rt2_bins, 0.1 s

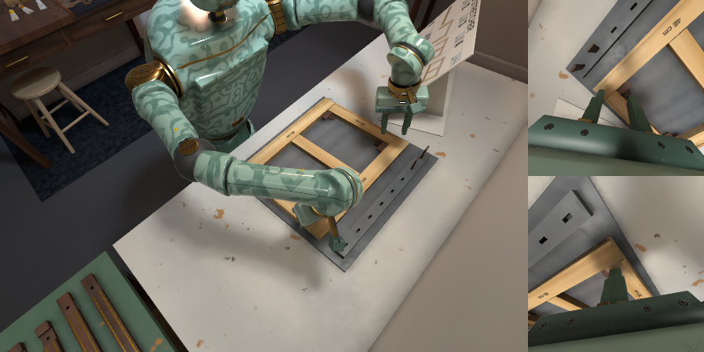R 660 -174 49, -25 10 -96, -35 -94 -1, 0. L 667 154 95, 14 1 -99, -84 -53 -12, 40. Base. Camera 835 -448 688, -44 36 -82, 70 71 -7

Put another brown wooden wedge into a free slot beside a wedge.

0 128 128 128 128 128 128 255 129 126 130 137 123 91 162 128 128 128
